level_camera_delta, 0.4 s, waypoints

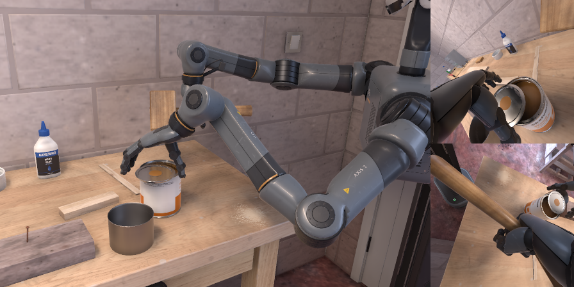R -43 392 1153, -9 82 56, 10 57 -82, 0, tips 37 64 102, 25 42 64, 6 40 64, -13 38 59. L -129 423 873, -6 100 0, 99 6 -13, 96, tips 17 20 118, 30 -114 119, 6 -114 120, -19 -114 117. Camera 551, 2 37 93, 100 -5 0

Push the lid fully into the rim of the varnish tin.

R500498500499500501500t497508494i500502496m500501500r500500499 L500508500499500500499t500500499i500499501m500499500r500500500
